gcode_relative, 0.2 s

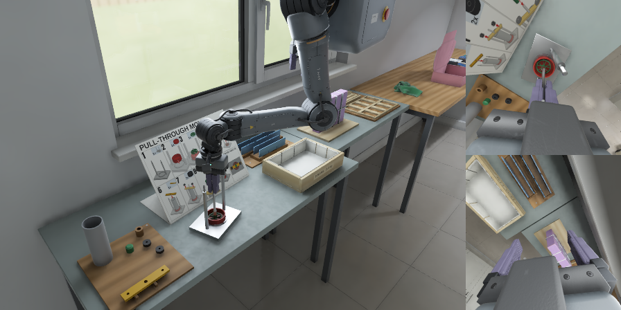R 289 -223 354, 0 0 -100, 86 -50 0, 94. L 192 480 141, 0 0 -100, -92 -38 0, 7. Base. Camera -437 1136 799, 55 -66 -51, -78 -63 -2

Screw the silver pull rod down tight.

T2 G91 G1 X0.2 Y0.3 Z0.9 A0.0 B0.0 C-18.9 S18.4
